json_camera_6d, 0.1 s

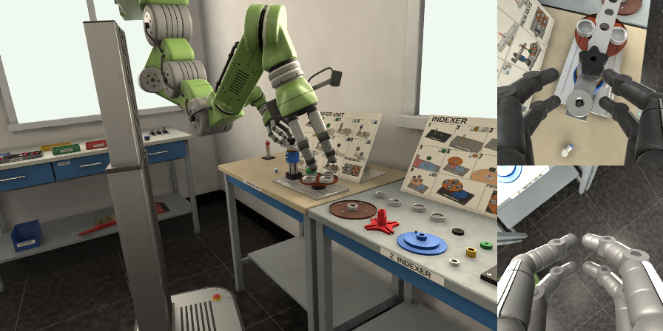R 133 -13 608, 41 91 10, -15 17 -97, 4, tips 18 -10 147, 18 10 147, -18 10 147, -18 -10 147. L 165 -123 1433, 54 78 -32, -73 24 -64, 47, tips 19 31 147, 18 -32 147, -18 -32 147, -18 32 147. Base. Camera 455, -8 -96 -26
{"right": {"position": [0.133, -0.013, 0.608], "rotation": [0.901, -0.381, -0.206, -0.150, 0.172, -0.974], "gripper": 0.004, "thumb": [0.018, -0.010, 0.147], "index": [0.018, 0.010, 0.147], "middle": [-0.018, 0.010, 0.147], "ring": [-0.018, -0.010, 0.147]}, "left": {"position": [0.165, -0.123, 1.433], "rotation": [0.421, -0.580, -0.698, -0.729, 0.241, -0.640], "gripper": 0.047, "thumb": [0.019, 0.031, 0.147], "index": [0.018, -0.032, 0.147], "middle": [-0.018, -0.032, 0.147], "ring": [-0.018, 0.032, 0.147]}, "base": [0.000, 0.000, 0.000]}

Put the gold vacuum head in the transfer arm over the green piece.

{"right": {"position": [0.133, -0.013, 0.608], "rotation": [0.901, -0.381, -0.206, -0.150, 0.172, -0.974], "gripper": 0.004, "thumb": [0.018, -0.010, 0.146], "index": [0.018, 0.010, 0.146], "middle": [-0.018, 0.010, 0.146], "ring": [-0.018, -0.010, 0.147]}, "left": {"position": [0.163, -0.126, 1.447], "rotation": [0.421, -0.579, -0.698, -0.730, 0.241, -0.640], "gripper": 0.048, "thumb": [0.019, 0.032, 0.147], "index": [0.018, -0.032, 0.147], "middle": [-0.018, -0.031, 0.147], "ring": [-0.018, 0.032, 0.147]}, "base": [0.000, 0.000, 0.000]}
